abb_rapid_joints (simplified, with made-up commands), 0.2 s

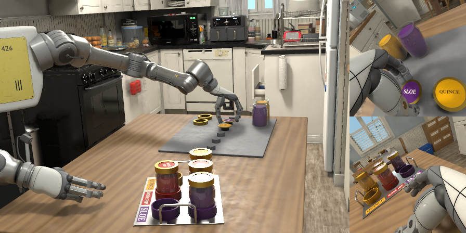R joints 43 33 -67 99 18 -21 109, 624 99 45, -12 88 -47, 99 14 0, 75, tips 11 5 134, 26 97 136, 7 97 136, -11 44 71. L joints -31 68 20 101 34 -68 74, 340 810 33, 1 2 -100, -34 -94 -2, 49, tips 13 -17 134, 25 -83 136, 7 -83 135, -11 -43 72. Torso joints 753. Base. Camera 1614 -246 484, -82 51 -25, 54 84 -6
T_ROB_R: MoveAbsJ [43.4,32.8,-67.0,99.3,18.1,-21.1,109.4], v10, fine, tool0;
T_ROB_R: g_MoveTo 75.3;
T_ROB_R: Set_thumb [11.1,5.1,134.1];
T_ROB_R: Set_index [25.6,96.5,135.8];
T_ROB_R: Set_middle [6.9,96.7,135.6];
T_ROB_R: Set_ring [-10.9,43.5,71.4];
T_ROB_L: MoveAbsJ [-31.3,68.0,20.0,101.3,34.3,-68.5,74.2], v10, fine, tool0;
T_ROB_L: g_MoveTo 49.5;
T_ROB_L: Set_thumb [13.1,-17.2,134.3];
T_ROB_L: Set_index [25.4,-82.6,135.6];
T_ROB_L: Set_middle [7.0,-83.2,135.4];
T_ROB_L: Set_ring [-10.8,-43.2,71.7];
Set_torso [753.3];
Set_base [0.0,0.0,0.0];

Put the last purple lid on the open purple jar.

T_ROB_R: Set_thumb [11.0,5.4,134.1];
T_ROB_R: Set_index [25.7,96.3,135.8];
T_ROB_R: Set_middle [6.9,96.6,135.7];
T_ROB_R: Set_ring [-10.9,43.5,71.5];
T_ROB_L: MoveAbsJ [-31.6,68.4,21.0,101.8,34.9,-69.1,74.0], v40, fine, tool0;
T_ROB_L: g_MoveTo 34.6;
T_ROB_L: Set_thumb [13.6,-21.2,134.3];
T_ROB_L: Set_index [25.3,-81.5,135.5];
T_ROB_L: Set_middle [7.0,-83.6,135.2];
T_ROB_L: Set_ring [-10.8,-43.2,68.7];
